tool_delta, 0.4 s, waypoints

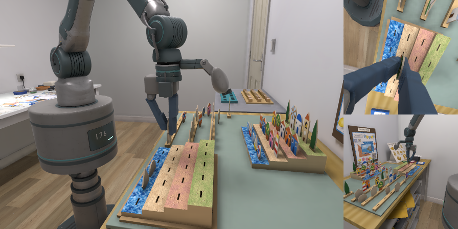R -10 209 550, 0 100 1, 98 0 -20, 2. Base. Camera 335, -1 29 96, 100 3 0

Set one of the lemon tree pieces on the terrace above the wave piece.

R438508532500499500498 B500500500
